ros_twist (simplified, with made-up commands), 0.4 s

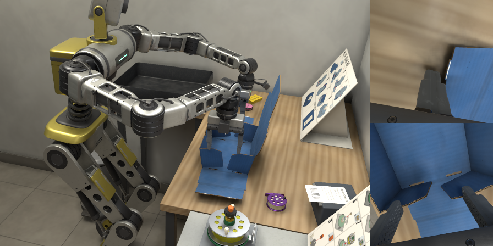R 502 -116 95, 1 0 -100, 100 -2 1, 87. L 522 278 28, 0 -8 -100, -3 -100 8, 0. Base. Camera 625 -1218 775, -20 86 -47, 97 24 3

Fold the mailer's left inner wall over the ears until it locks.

right_twist: {linear: {x: 0.000, y: 0.000, z: 0.000}, angular: {x: 0.00, y: 0.00, z: 0.00}}
right_gripper: {position: 0.087}
left_twist: {linear: {x: -0.021, y: -0.041, z: 0.043}, angular: {x: -0.03, y: 0.01, z: 0.14}}
left_gripper: {position: 0.000}
cmd_vel: {linear: {x: 0.000, y: 0.000}, angular: {z: 0.000}}
